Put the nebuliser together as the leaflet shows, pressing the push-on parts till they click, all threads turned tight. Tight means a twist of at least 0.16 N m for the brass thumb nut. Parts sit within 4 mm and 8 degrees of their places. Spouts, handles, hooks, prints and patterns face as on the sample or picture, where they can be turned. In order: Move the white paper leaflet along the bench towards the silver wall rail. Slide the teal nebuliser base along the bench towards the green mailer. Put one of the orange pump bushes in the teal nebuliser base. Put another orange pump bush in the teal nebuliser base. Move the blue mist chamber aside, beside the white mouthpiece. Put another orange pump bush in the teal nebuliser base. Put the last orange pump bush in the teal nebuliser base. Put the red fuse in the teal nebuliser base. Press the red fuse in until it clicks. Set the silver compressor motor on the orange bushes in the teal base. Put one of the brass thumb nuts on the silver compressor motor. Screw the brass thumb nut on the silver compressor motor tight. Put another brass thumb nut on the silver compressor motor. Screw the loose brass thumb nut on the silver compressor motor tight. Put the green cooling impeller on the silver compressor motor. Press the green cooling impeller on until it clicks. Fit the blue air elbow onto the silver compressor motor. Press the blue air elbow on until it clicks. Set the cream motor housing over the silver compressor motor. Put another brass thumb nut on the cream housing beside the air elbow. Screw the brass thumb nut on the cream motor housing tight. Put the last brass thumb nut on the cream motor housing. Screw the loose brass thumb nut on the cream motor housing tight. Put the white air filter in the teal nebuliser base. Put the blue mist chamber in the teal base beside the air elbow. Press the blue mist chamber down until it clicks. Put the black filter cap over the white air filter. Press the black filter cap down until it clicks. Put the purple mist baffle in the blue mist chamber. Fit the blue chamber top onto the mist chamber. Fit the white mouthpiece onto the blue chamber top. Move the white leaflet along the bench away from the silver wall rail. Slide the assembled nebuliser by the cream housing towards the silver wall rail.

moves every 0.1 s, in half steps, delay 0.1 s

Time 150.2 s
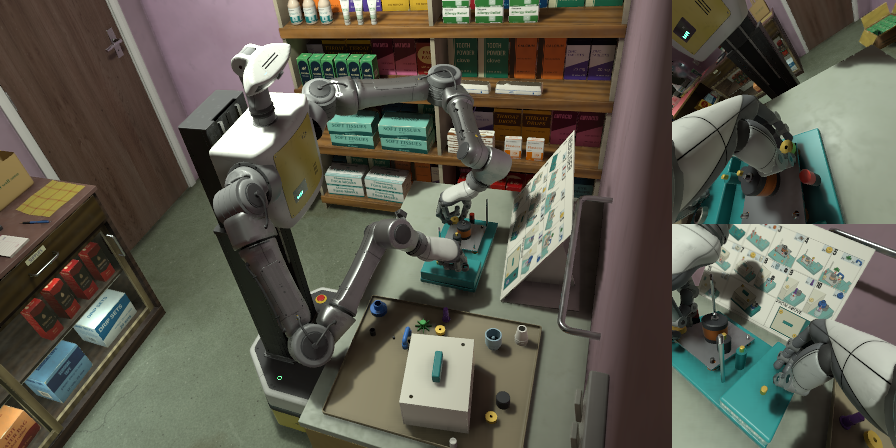C541 R531780513514595526598491481005t517540634i526561636m507560635r489544571e438771451 L543783562500600499597500476016t516466634i526432635m506434634r489456564e548711633

Rt500498501 L499498496502546499500t500501500i500501500m500500501r500501502
Li500500499m500499500
Lt500501500i500500499
Rm500514507 L499500498t500501500i500499500m500499499
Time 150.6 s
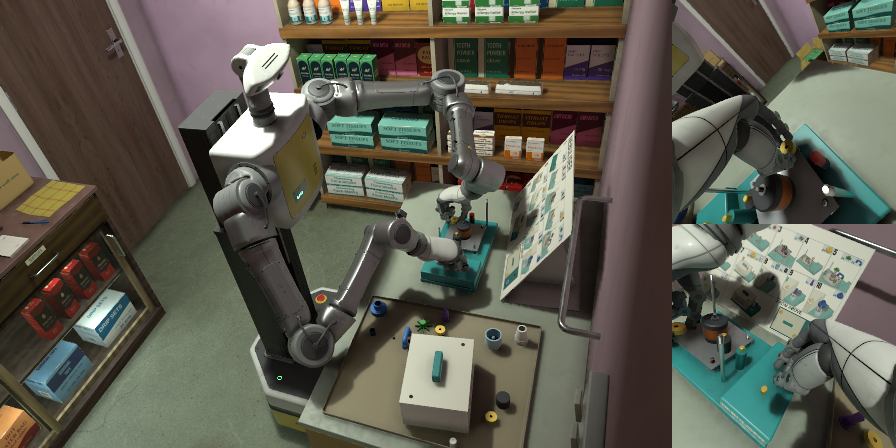C541 R531780513514595526598491482005t517540635i526561636m507560635r489544571e438771451 L542782561500600499580500440019t516467634i526431636m506433635r489456564e548711625

Lt500501500m500499499
Lt500503500i499497500m500497500
Rt500498500 L500500500500476500500
L501500502500432500500
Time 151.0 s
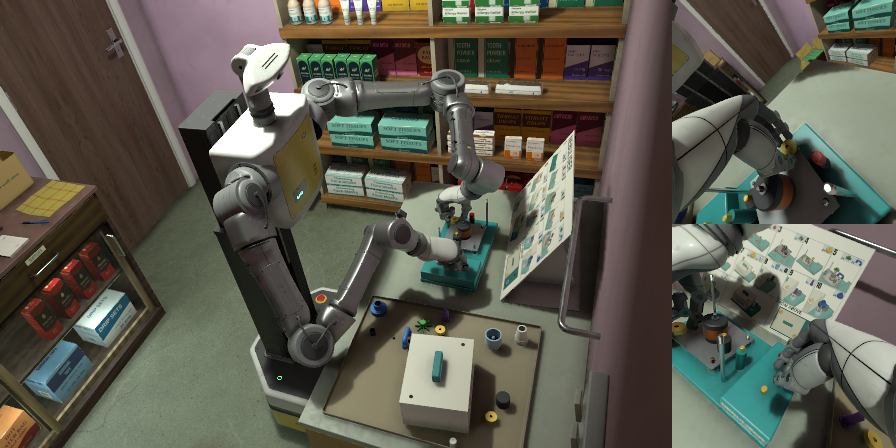C541 R531780513514595526598491482005t517540635i526561636m507561635r489544571e438771451 L542782561500600500580500440021t516468634i526429636m506432634r489457565e548711624

L501500504500398500500t500501500i501500500m500499500r500500503e491498574
Rt500498500m501515507 L501500504501386502500t500501500i500501500m500499500r500500504
L501498504501384502500i500501500m501498500r500500505
L501498504500384500500m501499501e474490602
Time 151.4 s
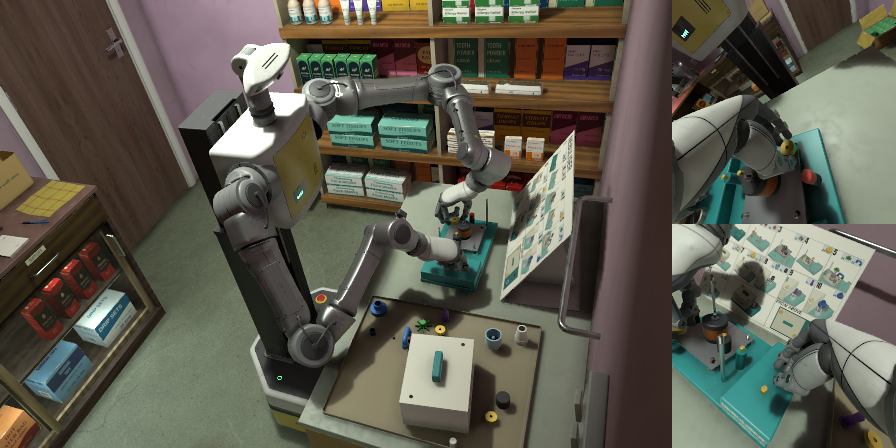C541 R531780513514595526598491482005t517540634i526561636m507560635r489544571e438771451 L542783561501600500599499486026t515470634i526427635m506429635r489457566e547711637

L500498504498384501500r500500502
L499500503498384501500r500500501
L499500503498410501500t501497500i500503500m500503500r500500501e470484573
Rm500516508 L498500501496454501500t501495500i500504500m500506500
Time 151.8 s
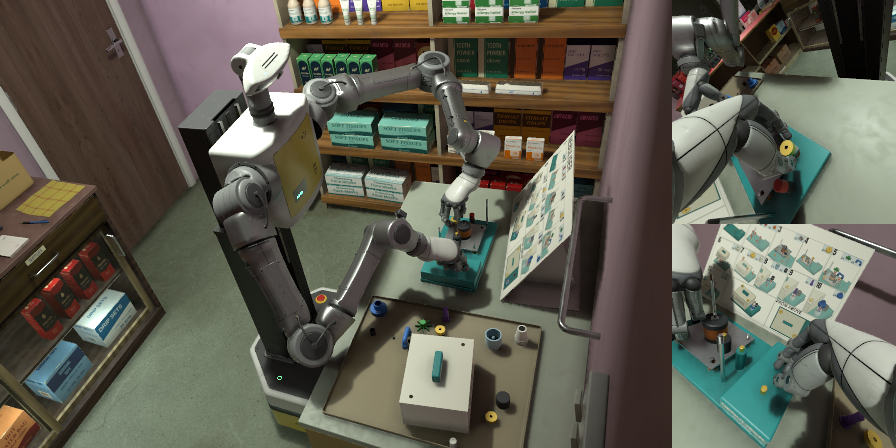C541 R531780513514595526598490481006t517539634i526561636m507561635r489544571e438771451 L543782562500600501572499570026t515471634i525428635m507428636r489457571e541708657

Rt500500501 L499500498i500504500
L499502498498502501500t499500500i500499500m500501499
L502500499499528498500t500497499i500501500m500502499r500500499
L502502499499568498500t500492498i499503499m499503498r500500497
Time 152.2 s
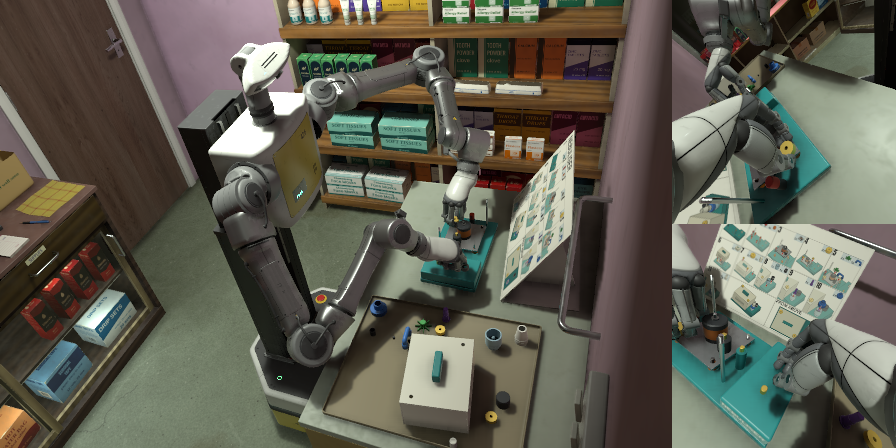C541 R531780513514595526598490482006t517539635i526561636m507561635r489544571e438771451 L542782562500600500557500582020t516468634i526431635m507431636r489457571e539707662

L499500498500602500500t500492498m499505498e534516415
L499500496503614501500t500495499m500504498r500500497
Rt500500499m500516507 L499500496502616499500t500494498i500503499r500500497
L499498496502616499500t500493498m500504499r500500497e525506395
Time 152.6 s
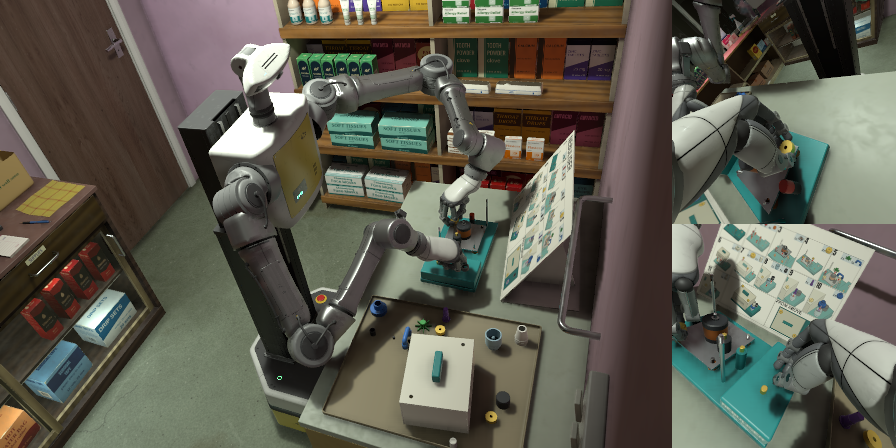C541 R531780513514595526598491482006t517539635i526561636m507561635r489544571e438771451 L543783562500600499593500536018t516466634i525431635m506432635r489457568e544710648

Rt500501499 L497498497502616499500t500491497i500503499r500500497
L497500497502616499500t500490497m500505498r500499497e515494407
L497500499502590499500t500495499i500501500m500502499r500500499
Rm500517507 L499498498504544499500t500499500i500499500m500499500r500500502
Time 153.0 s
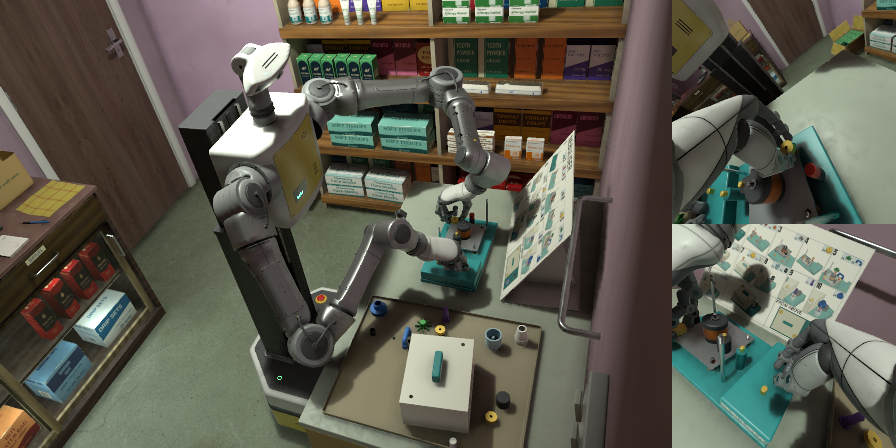C541 R531780513514595526598491482005t517540634i526561636m507560635r489544571e438771451 L543783562500600499594500466017t516466634i525432635m506432635r489456565e548711629

L499498498502486499500t500501500
L500500500502432499500i500499500m500498500
L501500502502400499500t500501500i500499500m500498500
L501500502500386500500t500501500i500498500m500498500e485498591
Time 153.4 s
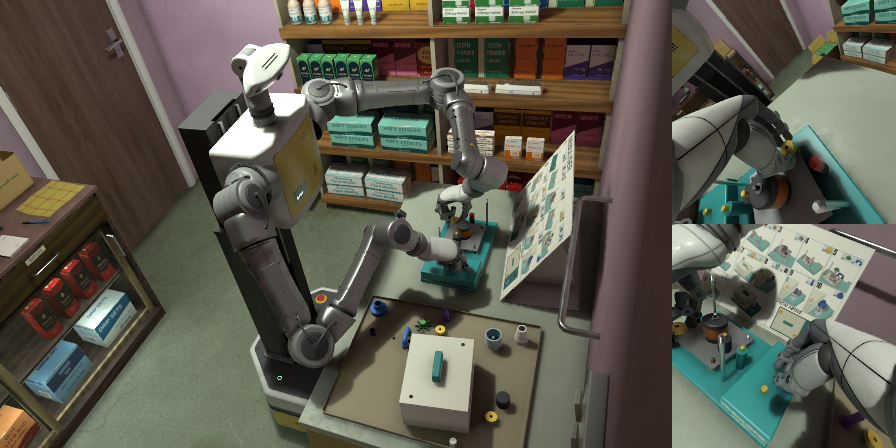C541 R531780513514595526598490482006t517540634i526561636m507561635r489544571e438771451 L542782562500600500587500450020t516467634i526431635m506432635r489456566e548711628

Rm501517508 L501500502500384500500i500499500
L501500504500384500500m500499500
L501500502500384500500t500501500m500499500r500500501e468482604
L501500502498384501500i500499500m500499500r500500503
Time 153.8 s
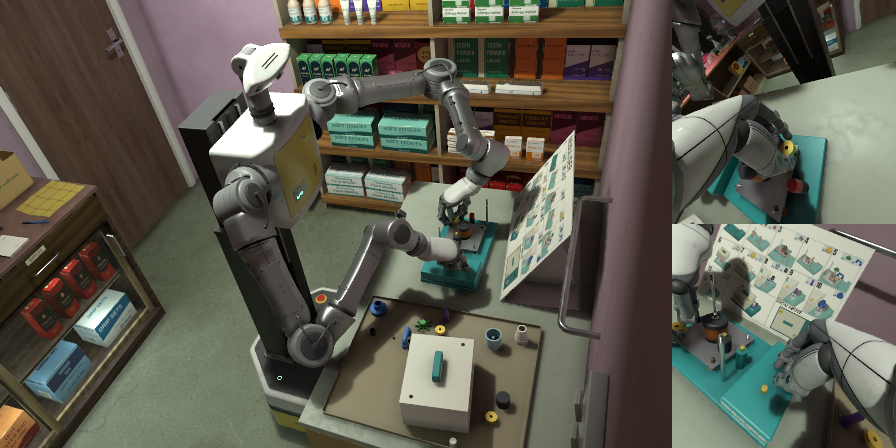C541 R531780513514595526598490482006t517540634i526561636m507561635r489544571e438771451 L542783562500600501594499535023t515469634i526429635m506429635r489456566e544710647

L498498501498408501500t500498500i500501500m500503500r500500505
L498498501496452501500t501496500i500503500m500504500
Rm500516508 L499500498497488499500
Li500503501m500499500
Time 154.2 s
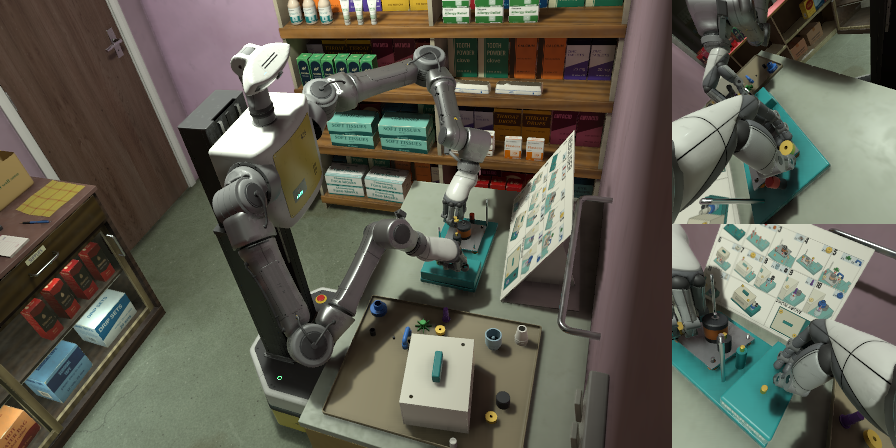C541 R531780513514595526598490481006t517540634i526561636m507562635r489544571e438771451 L542782562500600501557500582021t516467634i526430635m506430635r489456571e539706661

L499500498500526500500i500499500m500501499
L500500500500568500500t500493498i499501499m500504498r500500498
L500500496500602500500t501490497i499504498m500506498r500500497e533518417
L500500496500614500500t501490497m500507498r500500497
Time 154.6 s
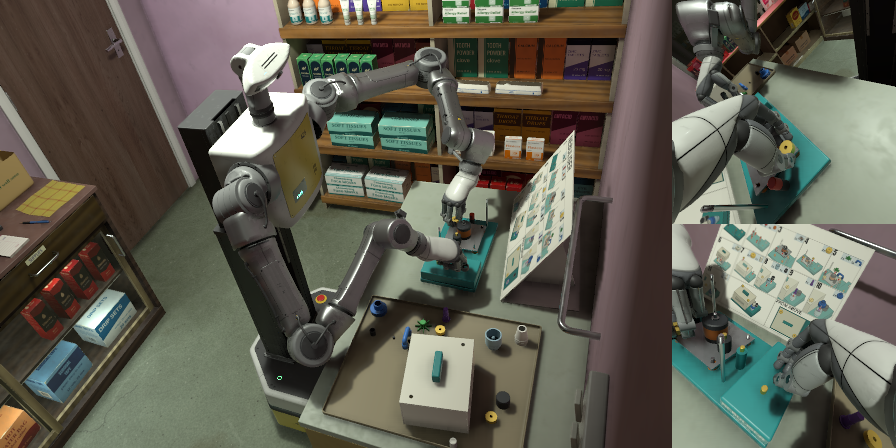C541 R531780513514595526598490481005t517540634i526561636m507561635r489544571e438771451 L542782563501600500572500569019t516466634i526431635m506430635r489456571e541708657

L499500496500616500500t500491497r500500497e531510395
L497500497502616499500t500490497i499504499r500500497
L497498497502616499500t500490497r500500497
Rm501518508 L497500497502616499500t500489497r500500497e514500405
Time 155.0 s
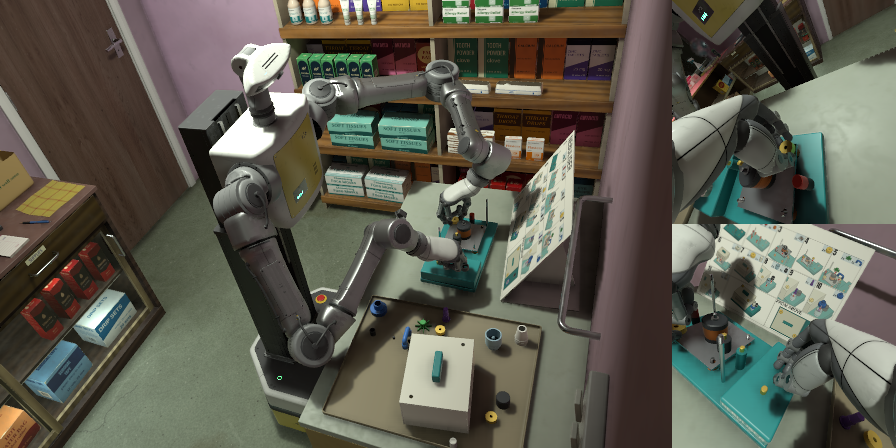C541 R531780513514595526598490481005t517540634i526561636m507560635r489544571e438771451 L543783562500600498600500496017t516465633i525432635m506432635r489456567e547710638

L497500497504590499500t500494499i500501500m500502499r500500499
L497498497504544499500t500499500i500499500m500499500r500500502
Lt500500499
Lt500500499i500499500m500499500
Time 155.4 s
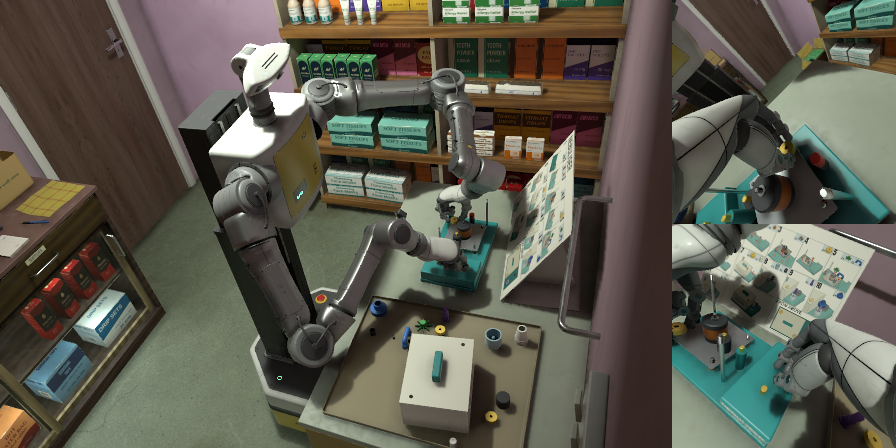C541 R531780513514595526598490482005t517540634i526561636m507561635r489544571e438771451 L543782562500600500580500440018t516466634i525432635m506432635r489456565e549710625

Lt500500499i500499500m500499500
Rm500518508 Lt500501500i500498500m500498500
hold
hold
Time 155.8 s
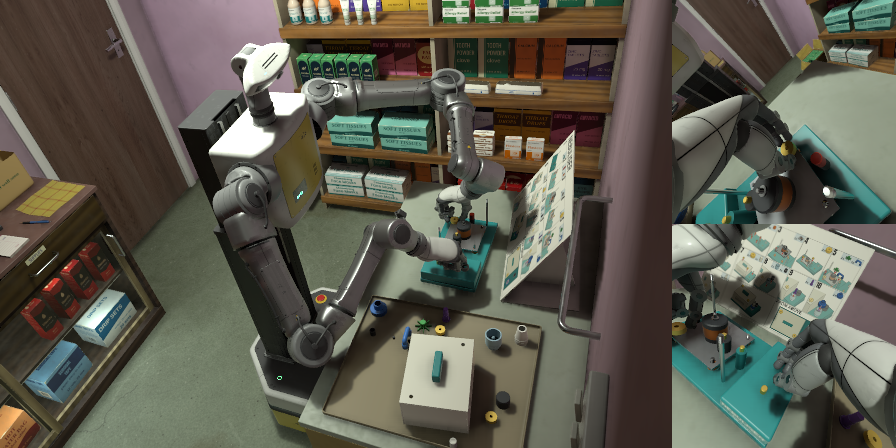C541 R531780513514595526598490481005t517540634i526561636m507561635r489544571e438771451 L542782562500600500580500440022t515468633i525430635m506430635r489456567e549710625

Lt500499500i500501500
L503502501
hold
hold
hold
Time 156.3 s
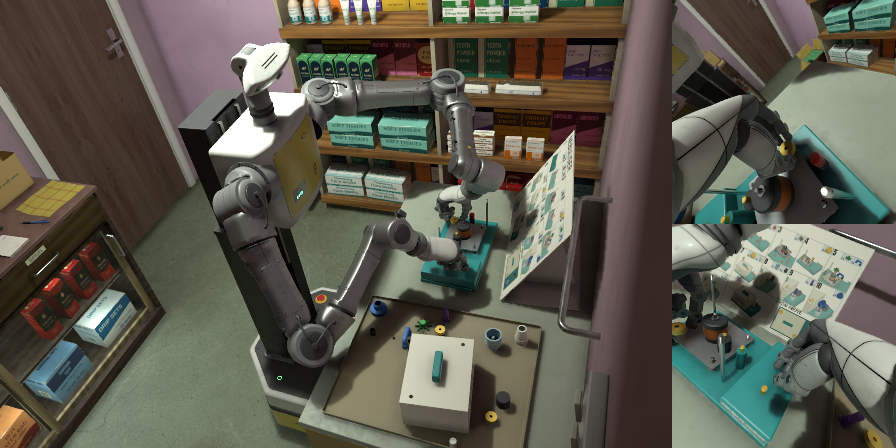C541 R531780513514595526598490482005t517540634i526561636m507561635r489544571e438771451 L543783562500600500580500441022t516468634i525431635m506429635r489456567e549710625

L500500500500456500500
L500502500500410500500
Rm500518508 L503502503500386500500e488500583
L504502505500384500500
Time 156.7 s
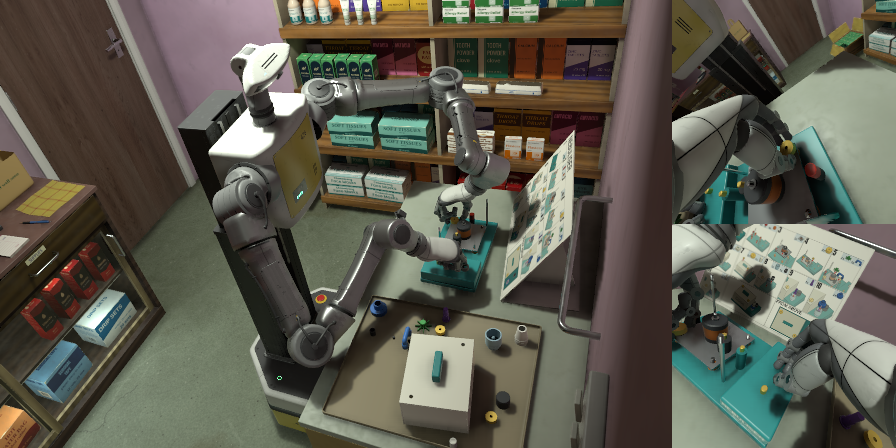C541 R531780513514595526598490482005t517540634i526561636m507561635r489544571e438771451 L543783562500600500597500476022t516468634i525431635m506429635r489456567e548711630

L501500504500384500500
L501500502498384501500e470492603
L503500501498384501500
L501500502498392501500t500501501i500498501r500500505e465476590
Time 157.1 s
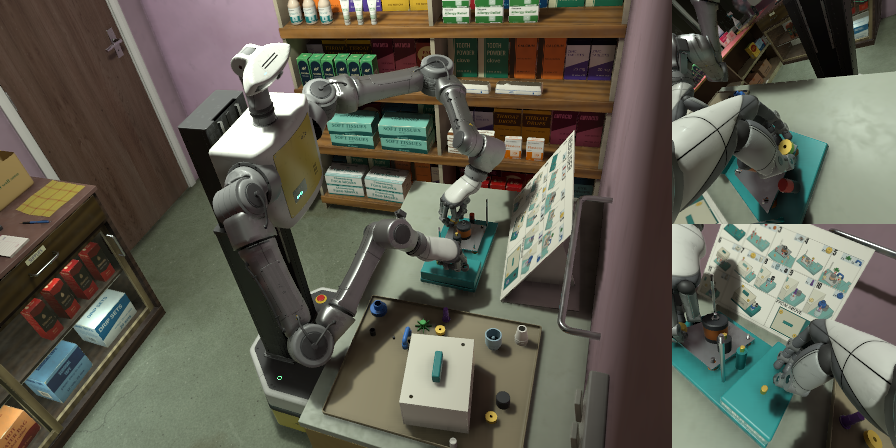C541 R531780513514595526598490482005t517540634i526561636m507561635r489544571e438771451 L543783563501600501584499554022t516468634i525430635m506429635r489456567e544710650

L500498500496430501500t500497501m500500501
Rm501518508 Lt500501500i500499500m501500500
Lt500496499i500503499m500503499r500500499
L499500498500510500500t501491498i499507499m500507498r500500497
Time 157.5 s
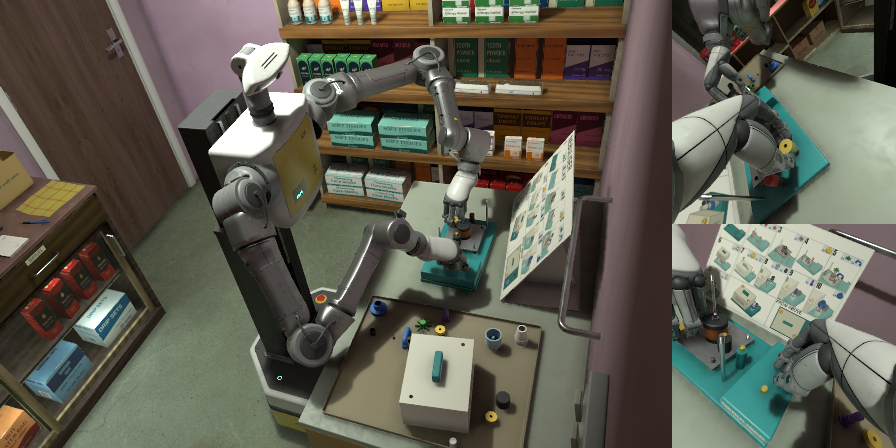C541 R531780513514595526598490481005t517540634i526561636m507561635r489544571e438771451 L543783563500600500556500583023t516467634i526428635m507428636r489456572e539706661

L499500498500548500500t501487497i499508499m500508498r500500497
L501500497500588500500t501489497i499507498m500507498r500500497
L501500497500610500500t500491497i499507498r500500497e535516406
L499500498500616500500t500490497m500508497r500500497
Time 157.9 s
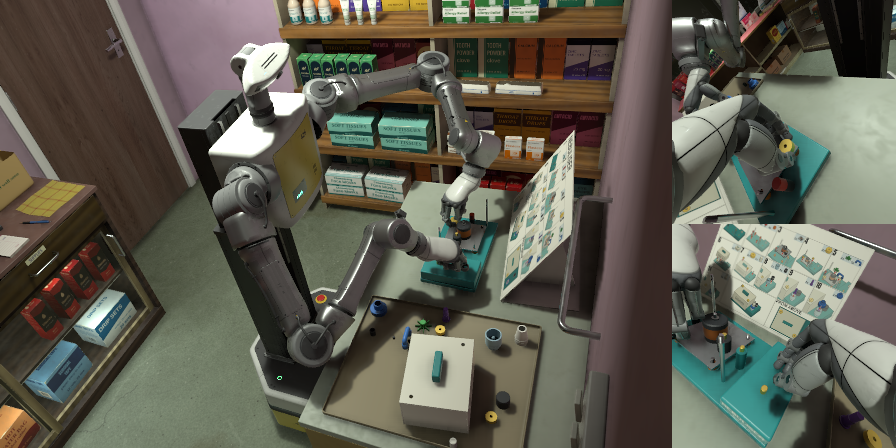C541 R531780513514595526598490481005t517540634i526561636m507561635r489544571e438771451 L543783562500600499584500554017t516464634i525431635m507430635r489456568e542709655

Rm500519508 L499500498502616499500t500490497r500500497
L499500498502616499500t500490497r500499497e522506398
L497500499502614499500t500489497m499507498r500499497
L498500501502606499500t500491498i500504499m500505499r500500498
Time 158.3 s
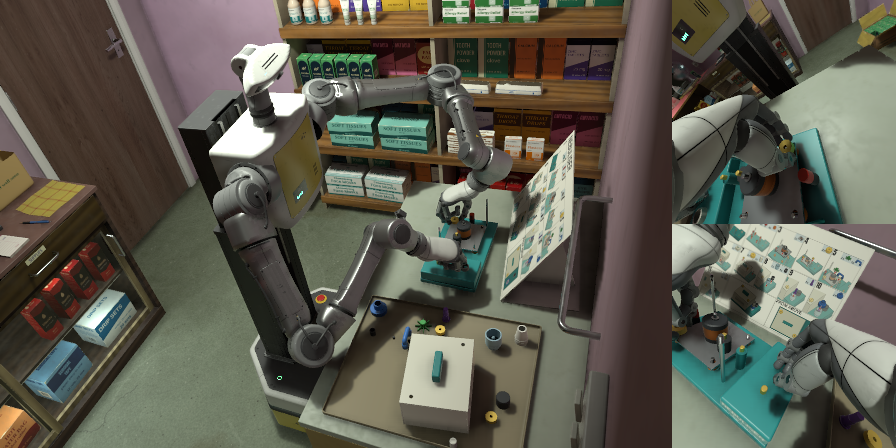C541 R531780513514595526598490481005t517540634i526561636m507561635r489544571e438771451 L543783562500600499597500475017t516465634i525432635m507431635r489456564e547711635

L500500500502566499500t500497499i500501500m500501500r500501501
L500500500502516499500t500499500i500499500m501499500r500501502e502496482
L501500502502456499500t500500499i500498500m500498500
L501500502502412499500i500498500
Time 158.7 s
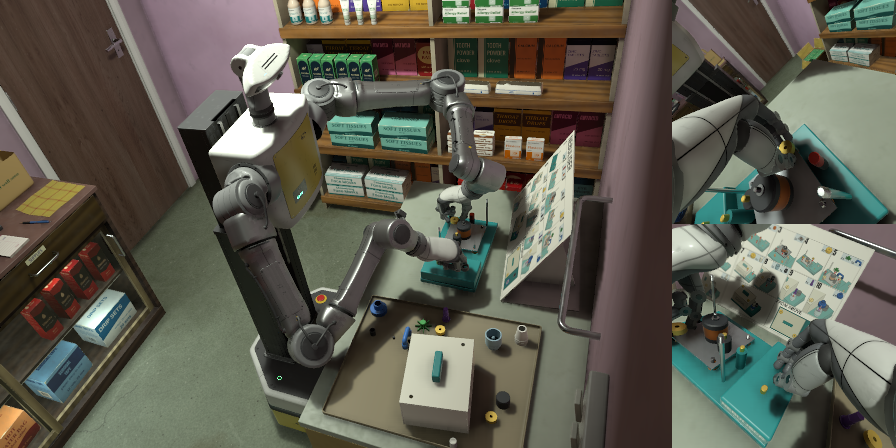C541 R531780513514595526598490482006t517540634i526561636m507561635r489544571e438771451 L543783562500600500581500441019t516466634i525432635m507431636r489456564e548711625

L501502502500390500500t500500499i500498500m500498499e488496583
Rm501519508 L501500502500384500500t500501500i500498500m500498499
L501500502500382500500t500501500
L501498502498382501500
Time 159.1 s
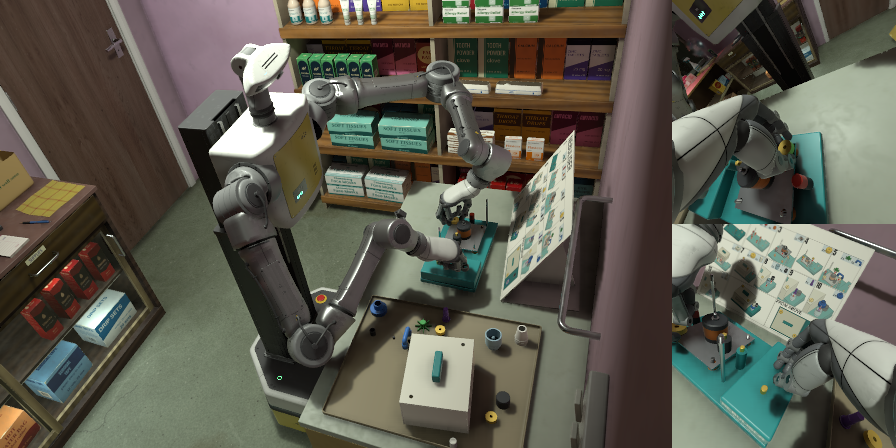C541 R531780513514595526598490482005t517540634i526561636m507561635r489544571e438771451 L543783562501600501600499505022t516467633i525429635m507428635r489456565e547710639

L503498501498382501500t500502500r500500503e464484605
L501500502498390501500t500500501i500501501m500501501r500500507
L499498498496430501500t500497501i500499500m500504501
Rm500519508
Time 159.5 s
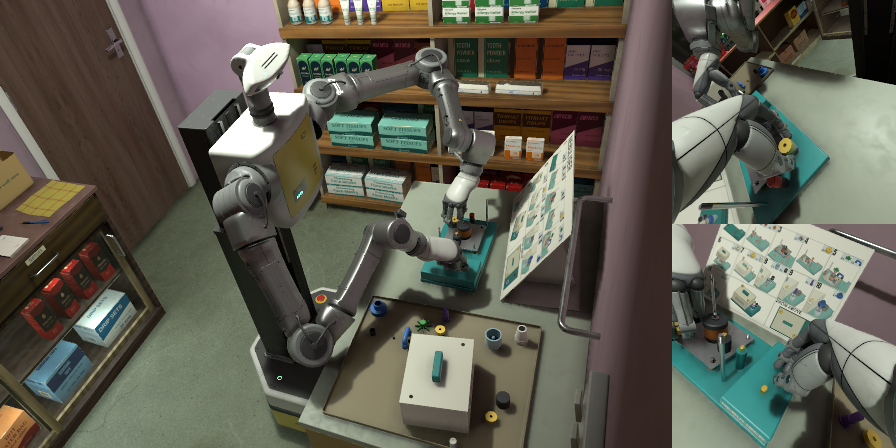C541 R531780513514595526598490481006t517540634i526561636m507561635r489544571e438771451 L543783563500600502561498579025t515469634i526428636m507427635r489457569e540707658

Lt500499499i500503499m500501499
L501500497500508500500t500496498i500505499m500502498r500500498
L500500500500546500500t500494498i500506499m500503498r500500497e516504464
L499500498500586500500t500497499i500503499m500502499r500500497
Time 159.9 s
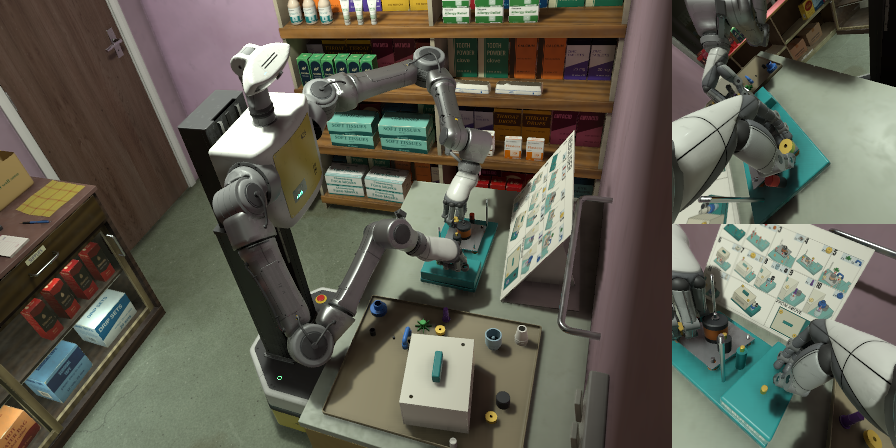C541 R531780513514595526598490481006t517540634i526561636m507561635r489544571e438771451 L543783563500600500561500579020t516465633i526430635m507429635r489456570e539707661

L500500496500610500500t500498499i499504499m500502499r500500497
L499500496500614500500t500496499m500503499r500500497e533516398
L499498498500616500500t500494499r500500497
L499498498502616499500t500492498i500504499m500503499r500500497e522504398
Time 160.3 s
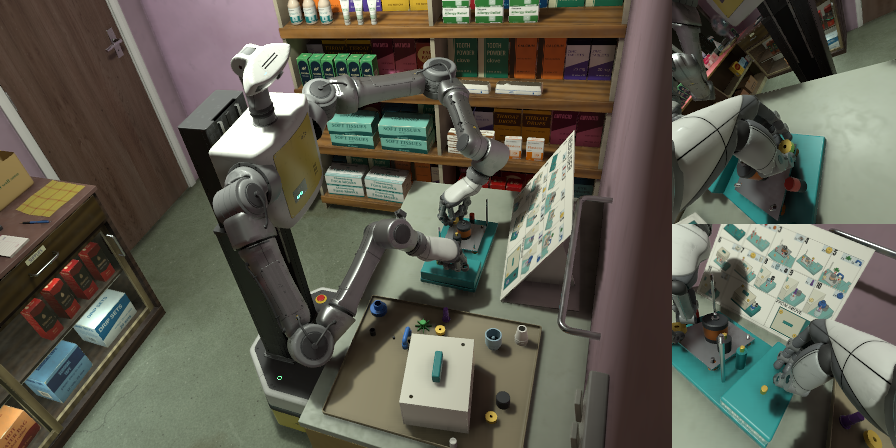C541 R531780513514595526598490481005t517540634i526561636m507561635r489544571e438771451 L543783562500600499597500526019t516465633i525431635m507430635r489456567e545710645

Rm501520508 L499500498502616499500t500491498m500503499r500499497
L499500498502608499500t500493498r500500498e511498415
L497500499504568499500t500498500i499501500m500501500r500500501
Lt500501500i499499500m500499500
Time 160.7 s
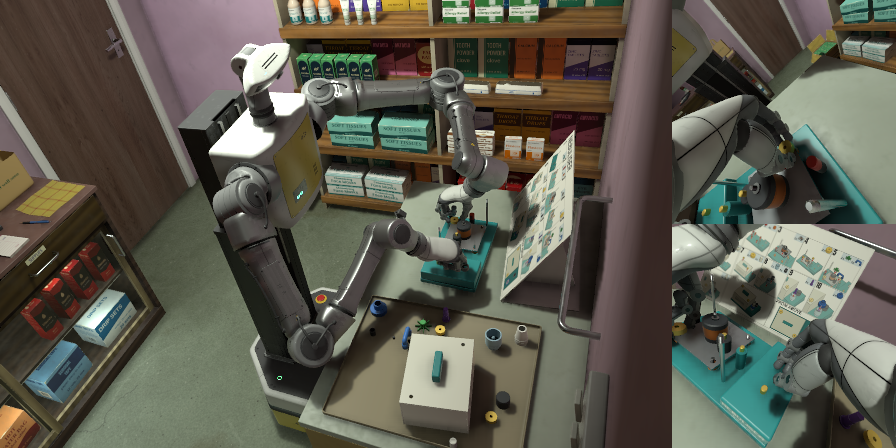C541 R531780513514595526598490481006t517540634i526561636m507561635r489544571e438771451 L543783562499600499582500443018t516466634i526432634m507430635r489456563e548711627

L500500500501502497500i500498500r500500502
Li500498500m500498500
L500500500500498500500t500500499i500498500
Li500499500
Rm500520508 L500500500500492500500
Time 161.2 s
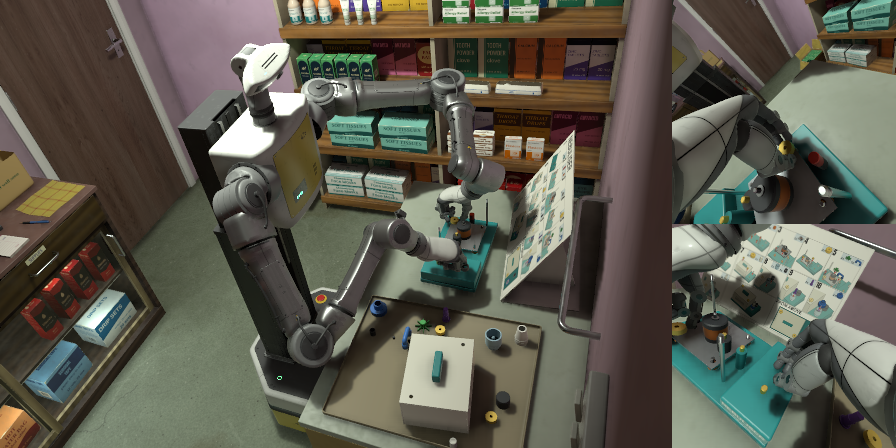C541 R531780513514595526598490481006t517540634i526561636m507561635r489544571e438771451 L543783562500600500580500440022t516468634i525430635m507429635r489456565e549710625

L500500500500454500500
L500500500500414500500t500499500i500501500
L501500502500390500500e489500579
L501500502500384500500t500501500i500499500r500500502
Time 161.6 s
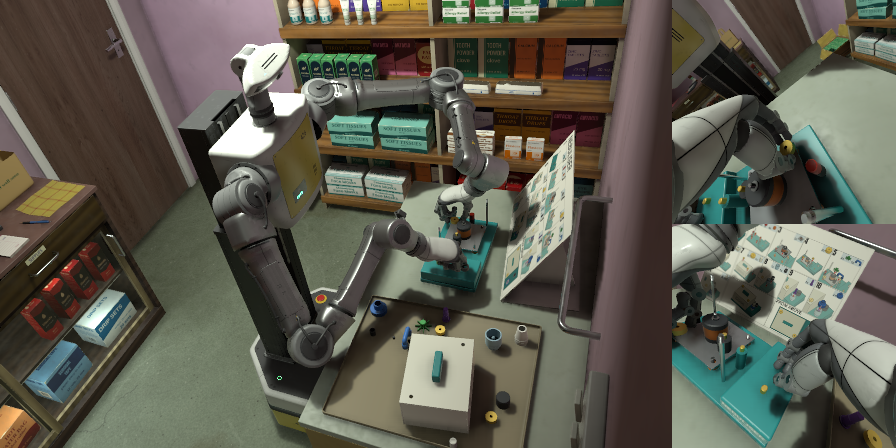C541 R531780513514595526598490482006t517540634i526561636m507561635r489544571e438771451 L543783562500600500591500458023t516468633i525430635m507428635r489456565e548711630

L501500502501384502500i500499500e477488600
L501498502498384501500t500501500
L501498502498384501500t500501500r500500501
L500500500498392501500t500501501i500499501m500501501r500501504
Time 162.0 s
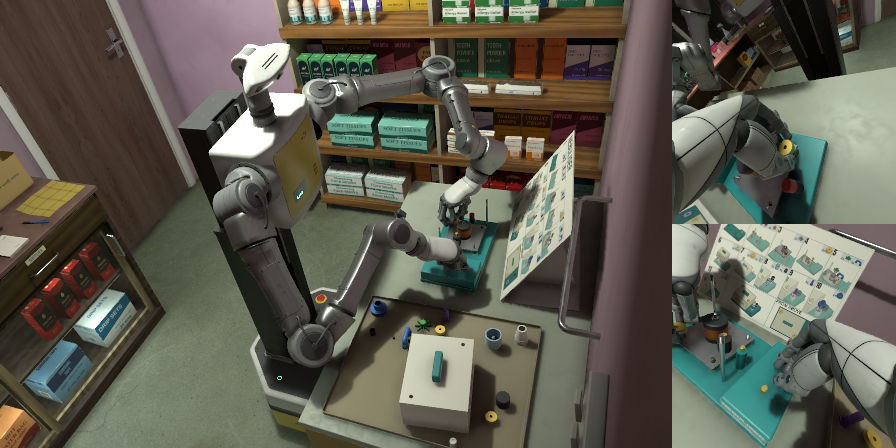C541 R531780513514595526598490481006t517540634i526561636m507561635r489544571e438771451 L543783562501600501589499545024t515469633i525429635m507428635r489456567e544709649

L500500500498430501500t500498501i500498501m500504501
Lr500500503
Lt501496501m500501500
L501500497498510501500t500498499i500503499m500502498
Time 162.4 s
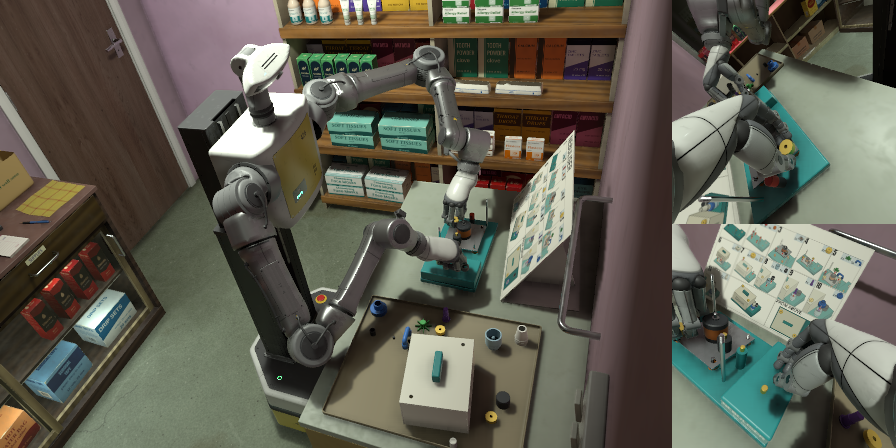C541 R531780513514595526598490481006t517540634i526561636m507562635r489544571e438771451 L543783562500600501556499583023t516468634i525427636m507430636r489457571e539707661

L502500499498548501500t500495498i500505499m499504498r500500498e516504464
L499500498500588500500t500496498r500500497
L499500496500610500500t500497499i500502500r500500497
Rm501519508 L499500496500614500500t500496499i500502499r500500497e533516394
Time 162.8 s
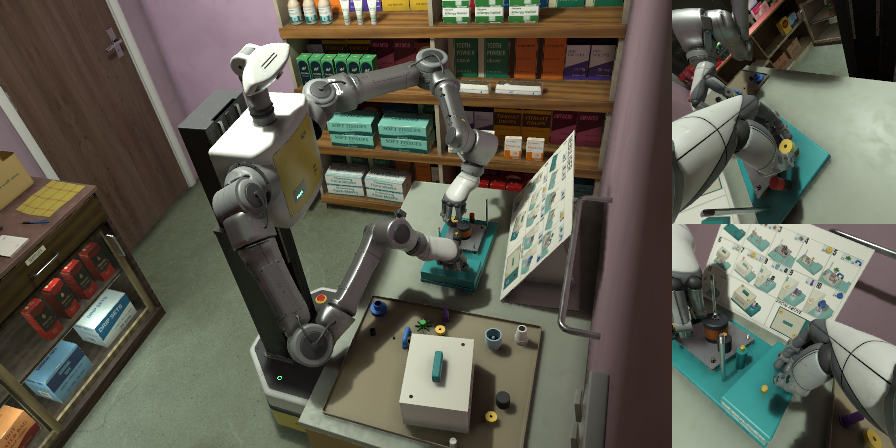C541 R531780513514595526598490481006t517540634i526561636m507561635r489544571e438771451 L543783563500600500579500562019t516465633i526430635m506430635r489456570e542708655

L499500496502616499500t500494499m500504499r500500497
L499500496502616499500t500493498i499503499r500500497
L497500499502616499500t500491497m500505498r500500497e516504405
L497500499502610499500t500493498m500503499
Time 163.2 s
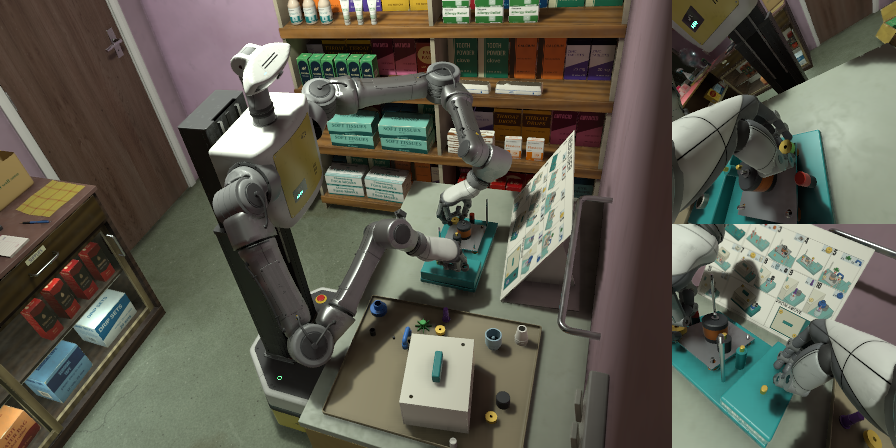C541 R531780513514595526598490481005t517540634i526561636m507561635r489544571e438771451 L543783562500600499600500497019t516466634i526431634m506432635r489456566e547711635

L497498499504570499500t500498500i500501500m500501500r500500501
L498500501504518499500t500500501i501499500m500499500
Rm500520508 L501500502502458499500t500501500i501499500m500499500
L501500502500412500500i500498500m500498500e495496555
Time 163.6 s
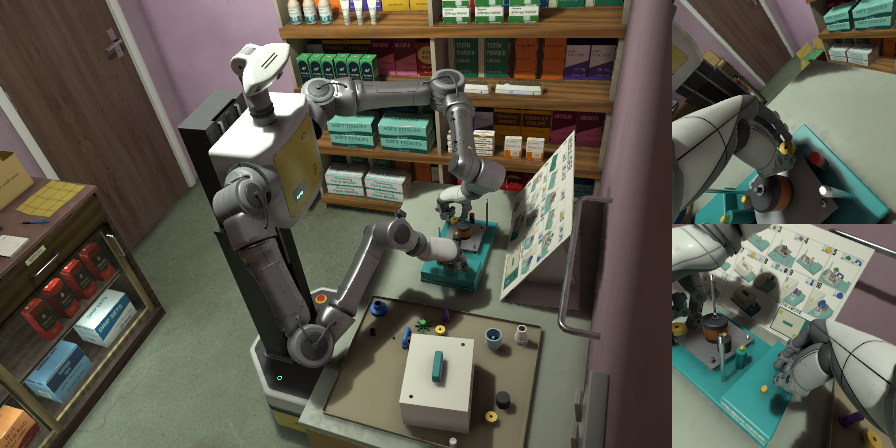C541 R531780513514595526598490482006t517540634i526561636m507561635r489544571e438771451 L543783562500600500581500441020t516467634i525431635m506432635r489456565e548711625

L501500502500388500500t500500499i500498500m500498500
L503500501500384500500i500499500
L503500501500384500500i500501500
L501500502499384503500i500502500e471488600
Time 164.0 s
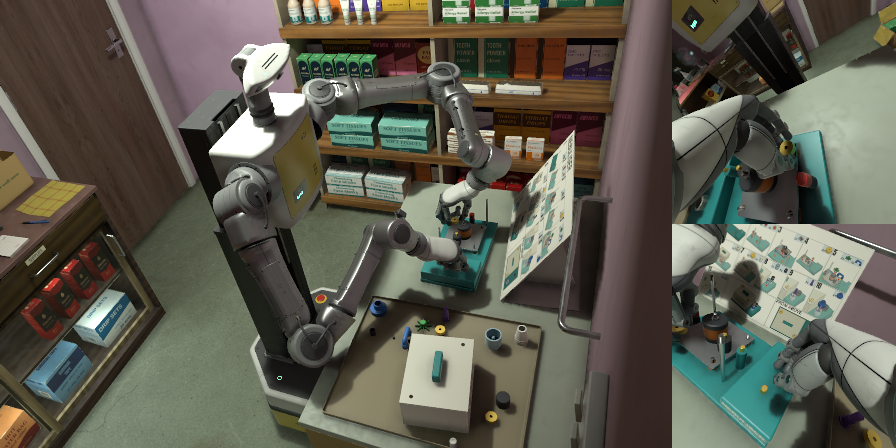C541 R531780513514595526598490481006t517540634i526561636m507561635r489544571e438771451 L543783562501600500600499506022t516468634i526429635m506429635r489456566e546710639

L501500502498384501500t500501500i500501500m500499500r500500501
L501500502498392501500t500501501i500499501m501502500r500500505
L500498500498430501500t500498501i500498501m501505500r500500505
hold
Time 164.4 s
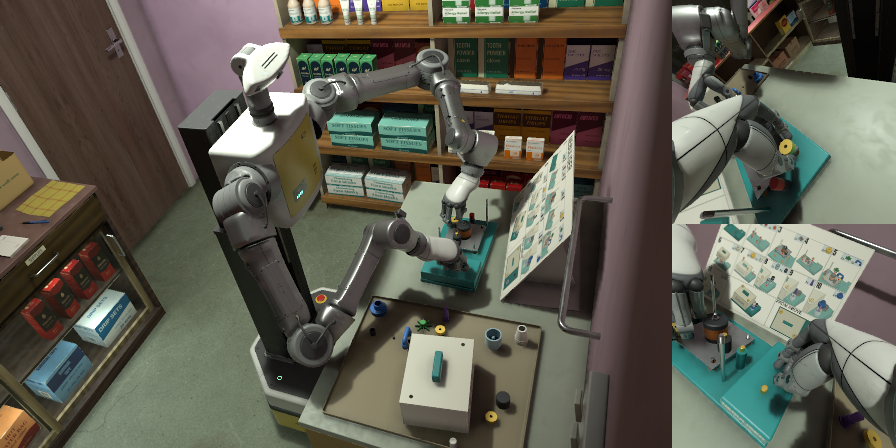C541 R531780513514595526598490481006t517540634i526561636m507562635r489544571e438771451 L543783562500600501566499575023t515469634i526429635m506429635r489457567e540707658

L499500498t500499500i500501500m500501500
L500500500497510499500t500496498i499504499m499502498r500500499
L500500500499548498500t500493498i499505499m499503498r500500497
L501502497500588500500t500497499i500502499m500502498e532514424
